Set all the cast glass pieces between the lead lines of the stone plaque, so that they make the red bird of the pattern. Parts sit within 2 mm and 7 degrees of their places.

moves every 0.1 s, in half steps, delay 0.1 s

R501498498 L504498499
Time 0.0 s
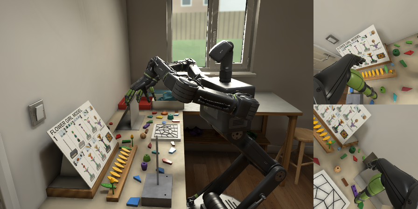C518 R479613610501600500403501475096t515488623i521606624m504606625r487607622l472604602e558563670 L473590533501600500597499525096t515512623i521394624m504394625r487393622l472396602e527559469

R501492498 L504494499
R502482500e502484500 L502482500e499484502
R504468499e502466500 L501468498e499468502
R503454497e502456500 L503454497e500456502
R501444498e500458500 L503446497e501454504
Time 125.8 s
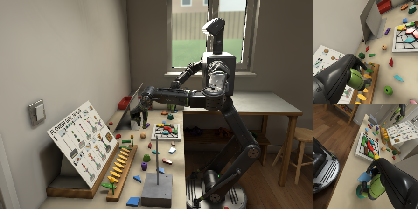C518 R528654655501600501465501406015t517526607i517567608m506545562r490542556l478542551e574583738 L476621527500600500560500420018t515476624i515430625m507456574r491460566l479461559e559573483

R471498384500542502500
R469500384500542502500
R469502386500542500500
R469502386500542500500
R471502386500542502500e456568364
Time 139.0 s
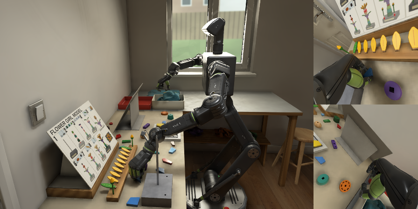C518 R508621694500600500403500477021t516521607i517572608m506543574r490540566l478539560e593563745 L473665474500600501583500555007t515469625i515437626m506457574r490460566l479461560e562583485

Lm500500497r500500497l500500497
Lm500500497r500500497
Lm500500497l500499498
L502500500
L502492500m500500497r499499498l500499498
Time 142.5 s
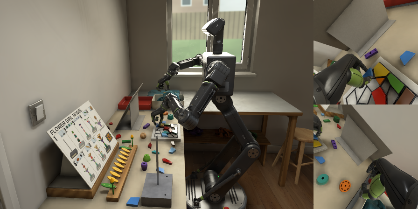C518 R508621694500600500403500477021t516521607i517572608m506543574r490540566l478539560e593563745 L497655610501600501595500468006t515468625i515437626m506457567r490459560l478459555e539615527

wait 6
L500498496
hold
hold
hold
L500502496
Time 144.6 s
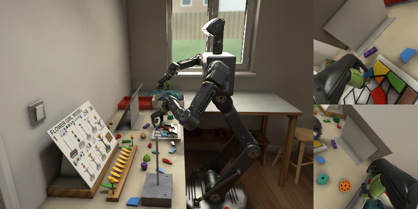C518 R508621694500600500403500477021t516521607i517572608m506543574r490540566l478539560e594563745 L496659609501600501594500467010t514470625i515435626m506456567r490459560l478459555e540616526

Li500499500m500500502r500500502l500500501
Lr500501503l500501503
Lm500500502r500501504l501502503
Li500501499m500500502l501501503
Lm500500502r500500502
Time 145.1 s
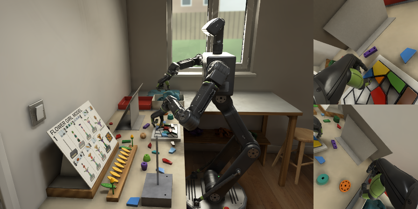C518 R508621694500600500403500477021t516521607i517572608m506543574r490540566l478539560e594563745 L496659609501600501594500467013t514473625i515433626m506457569r490460564l479461558e540616526

Lm500500502
Li500501500m500500502r500500501l500500501
Lm500500502
Lm500500502
Lm500500502
L502490498
L502480498
L500466498500498500500
L500456500
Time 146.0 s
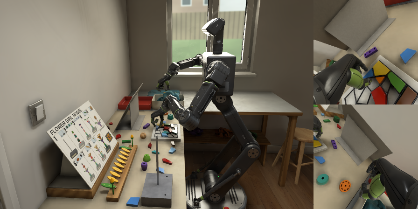C518 R508621694500600500403500477021t516521607i517572608m506543574r490540566l478539560e594563745 L496657609501600501594500467012t514473625i515434625m507457574r490460566l479461560e540615526

L502460500500494502500
L504470500500490502500
L502484498500492500500
L500492498498494500500
hold
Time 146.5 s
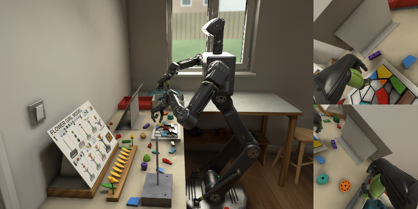C518 R508621694500600500403500477021t516521607i517572608m506543574r490540566l478539560e594563745 L496649609500600501596500473012t514473625i515434625m507457574r490460566l479461560e538615528

hold
hold
Lt501501500i500498501
Lt500509501i499488502
Lt500523501i499475501
Lt500533499i500468498
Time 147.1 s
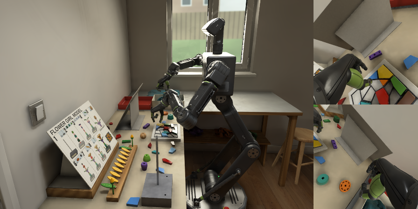C518 R508621694500600500403500477021t516521607i517572608m506543574r490540566l478539560e594563745 L496649609500600500597500474022t515478625i515426627m507457574r490460566l479461560e537615529

Lt501529497i501474496
hold
hold
hold
Lt500501500
hold
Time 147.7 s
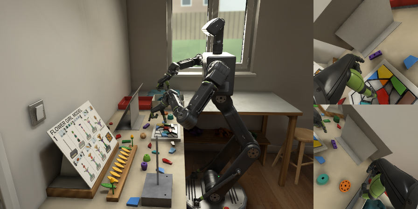C518 R508621694500600500403500477021t516521607i517572608m506543574r490540566l478539560e594563745 L496649609500600500597500474071t515512623i515394624m506457574r490460566l479461560e537615529

Lt500488501i500512502
L502494500t500486501i500518498
L504488506500498500500t500488500i500515495e490496508
L512482524502496500500t500491496i500513485e486500526
L521484546502494500500t500489489i501512486
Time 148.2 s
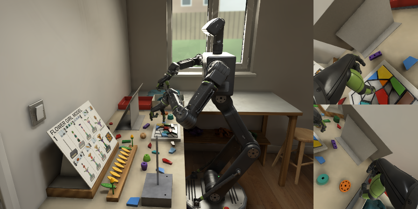C518 R508621694500600500403500477021t516521607i517572608m506543574r490540566l478539560e594563745 L497647610500600500597500475047t515497624i515414620m506457574r490460566l479461560e536615529

L531500570500490500500t500489484i501511490
L537518588500488500500t501491486i501503496
L541534594500488500500t501492493i501504499
L539546588500488500500t500497498e517522592
L531550568500490500500i500501500e517516570
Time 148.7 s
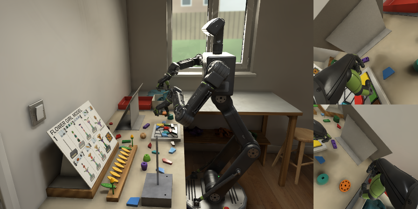C518 R508621695500600500403500477021t516521607i517572608m506543574r490540566l478539560e594563745 L505652632501600500599499485025t517481607i517427607m506457574r490460566l479461560e537621550

L518544542500494502500t500497499i500502499m500500498r500500499l500500499
L510532518i500501500m500499500r499500500l501500500
L504520504502498500500t500499500i500502500l500500499
Lt500498500i500503500m500500498r500500497l500500498
Lt500499500i500499500m500500501r500500501l500500501
